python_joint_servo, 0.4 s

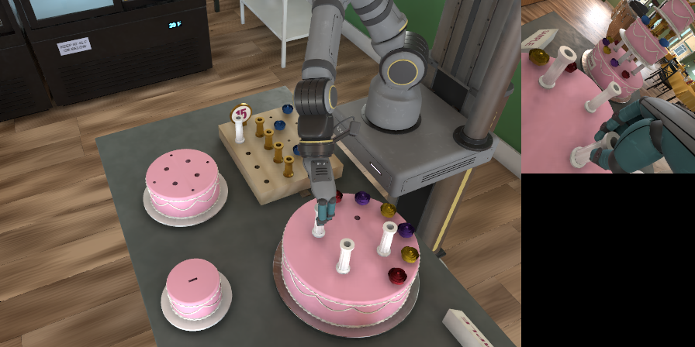R joints -139 -33 -104 116 -18 26 -29, 409 246 922, 0 0 -100, 38 93 0, 9, tips 13 28 104, 20 47 105, 5 51 104. Torso joints 501. Base. Camera 733 697 1571, -29 -65 -70, -91 42 -2
arm.servo_j([-2.424, -0.585, -1.807, 2.029, -0.313, 0.458, -0.514])
arm.gripper.move(0.009)
arm.move_thumb(0.013, 0.028, 0.104)
arm.move_index(0.020, 0.047, 0.105)
arm.move_middle(0.005, 0.051, 0.104)
torso.move(0.501)
base.move(0.000, 0.000, 0.000)

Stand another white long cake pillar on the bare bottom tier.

arm.servo_j([-2.428, -0.587, -1.811, 2.029, -0.315, 0.459, -0.512])
arm.gripper.move(0.000)
arm.move_thumb(0.014, 0.045, 0.098)
arm.move_index(0.018, 0.041, 0.103)
arm.move_middle(0.005, 0.042, 0.101)
